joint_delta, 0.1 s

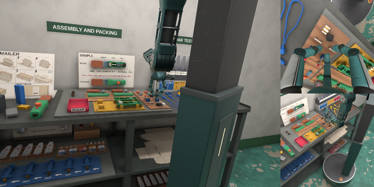R joints 37 2 96 -37 -86 -109, 308 -253 82, 0 1 -100, 32 95 1, 26, tips 0 -25 152, 22 13 152, -12 7 152. Torso joints 814. Base. Camera -313 537 357, 67 -70 -27, -70 -71 8

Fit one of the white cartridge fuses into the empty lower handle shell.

R552535425490525535501t500500500i500500500m500500500 B500500500
